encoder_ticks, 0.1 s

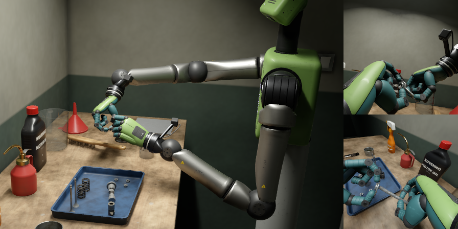R joints 80 -1 -81 46 108 -55 -3, 623 172 132, -38 32 -87, 66 75 -2, 0, tips 17 37 106, 19 54 107, 7 45 63, -10 43 56, -22 42 51. L joints -1 9 -2 116 1 -12 50, 584 203 174, 85 -46 -25, -48 -49 -73, 10, tips 18 -29 107, 18 -63 109, 6 -45 62, -10 -42 56, -22 -42 51. Camera 47 1506 686, 24 -92 -31, -96 -27 5
2960,2038,1124,2568,3277,1423,2019,0,17,37,106,19,54,107,7,45,63,-10,43,56,-22,42,51,2041,2155,2030,3373,2058,1917,2615,10,18,-29,107,18,-63,109,6,-45,62,-10,-42,56,-22,-42,51

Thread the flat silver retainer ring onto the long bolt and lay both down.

2960,2039,1124,2569,3277,1423,2020,0,18,44,102,20,47,103,7,45,63,-11,44,55,-22,42,51,2044,2158,2030,3375,2059,1906,2615,0,18,-37,103,20,-52,103,6,-45,63,-11,-43,56,-21,-41,52
